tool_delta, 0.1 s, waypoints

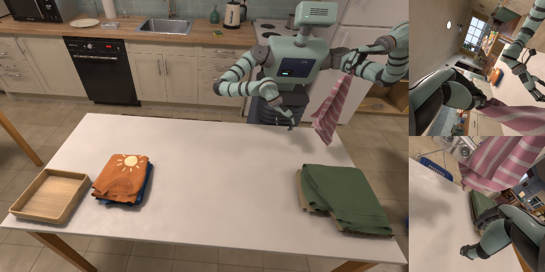R 393 650 750, 10 99 -9, 75 -14 -65, 45, tips 13 11 105, 17 69 105, 3 68 105. L 545 357 732, -39 86 -34, 92 38 -8, 0, tips 11 -35 105, 18 -37 104, 3 -37 105. Base. Camera 1610, 2 70 72, 100 -2 0

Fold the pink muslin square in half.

R500500500500500499499t500500500i500500500m500501500 L489490478505499499501t507466479i497521487m501510493 B500500500
